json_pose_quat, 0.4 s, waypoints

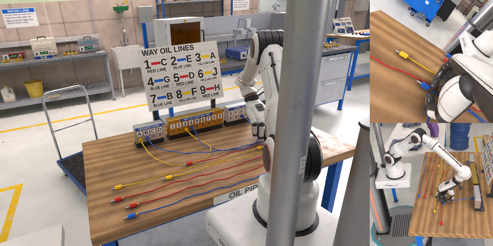R 470 -325 3, -1 -4 -100, -98 19 1, 2, tips 25 50 154, 25 84 157, 9 62 105, -14 57 94, -30 56 85. Base. Camera -311 472 590, 82 -41 -41, -47 -88 -6
{"arm": {"position": [0.470, -0.325, 0.003], "rotation": [0.020, 0.635, -0.772, 0.012], "gripper": 0.002, "thumb": [0.025, 0.050, 0.154], "index": [0.025, 0.084, 0.157], "middle": [0.009, 0.062, 0.105], "ring": [-0.014, 0.057, 0.094], "little": [-0.030, 0.056, 0.085]}, "base": [0.000, 0.000, 0.000]}

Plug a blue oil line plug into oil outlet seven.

{"arm": {"position": [0.489, -0.328, 0.003], "thumb": [0.025, 0.050, 0.155], "ring": [-0.015, 0.057, 0.094]}}
